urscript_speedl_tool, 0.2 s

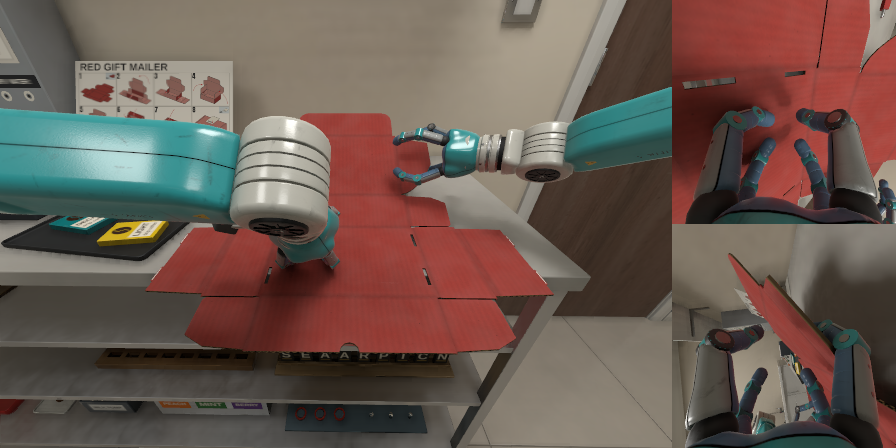R 132 146 494, -84 16 52, -31 64 -70, 62, tips 0 -38 123, 41 0 124, 0 38 123, -37 0 123. L -39 231 323, 0 74 68, -71 -48 52, 36, tips 0 27 123, 23 0 121, 0 -22 121, -26 0 123. Base. Head 0 32. Camera 1056, 0 52 85, 100 0 0

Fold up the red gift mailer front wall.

speedl(in_tool([-0.107, 0.031, -0.068, -0.20, -0.21, -0.96]), a=5) # right
rq_move(130) # right
set_thumb([0.000, 0.000, 0.000]) # right
set_index([-0.008, 0.000, -0.003]) # right
set_middle([0.000, 0.000, 0.000]) # right
set_ring([0.000, 0.000, 0.000]) # right
speedl(in_tool([0.000, 0.000, 0.000, 0.00, 0.00, 0.00]), a=5) # left
rq_move(169) # left
set_thumb([0.000, 0.000, 0.000]) # left
set_index([0.008, 0.000, 0.002]) # left
set_middle([0.000, -0.007, -0.001]) # left
set_ring([0.000, 0.000, 0.000]) # left
set_base([0.000, 0.000, 0.00])
set_head([0.00, 0.00])
